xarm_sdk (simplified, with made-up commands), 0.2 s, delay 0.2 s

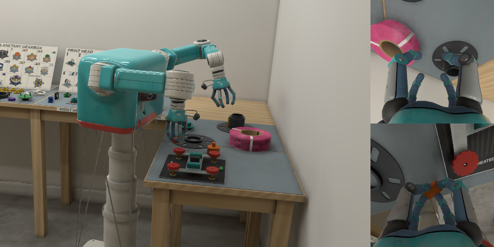R 267 -59 925, 1 0 -100, -80 -60 -1, 14, tips 0 -13 122, 21 0 122, 0 15 122, -23 0 122. L 390 297 1013, 30 2 -95, -95 10 -30, 55, tips 0 34 123, 35 0 124, 0 -35 123, -35 0 123. Base. Camera 772 -1641 1471, -27 92 -28, 95 30 6
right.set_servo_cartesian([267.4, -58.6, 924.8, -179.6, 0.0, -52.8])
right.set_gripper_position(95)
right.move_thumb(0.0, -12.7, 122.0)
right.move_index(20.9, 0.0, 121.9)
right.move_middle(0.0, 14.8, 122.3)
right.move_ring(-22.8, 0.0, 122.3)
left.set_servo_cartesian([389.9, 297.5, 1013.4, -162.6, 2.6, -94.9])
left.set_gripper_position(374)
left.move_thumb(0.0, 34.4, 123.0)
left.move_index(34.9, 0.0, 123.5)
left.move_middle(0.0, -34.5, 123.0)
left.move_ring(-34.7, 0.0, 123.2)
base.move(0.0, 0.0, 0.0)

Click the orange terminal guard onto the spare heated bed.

right.set_servo_cartesian([281.5, -65.6, 938.4, -175.9, -0.6, -55.0])
right.set_gripper_position(0)
right.move_thumb(0.0, 11.7, 104.2)
right.move_index(-13.6, 0.0, 97.7)
right.move_middle(0.0, -20.0, 94.3)
right.move_ring(12.3, 0.0, 99.2)
left.set_gripper_position(372)
left.move_index(34.8, 0.0, 123.6)
left.move_middle(0.0, -34.6, 123.0)
left.move_ring(-34.0, 0.0, 123.4)
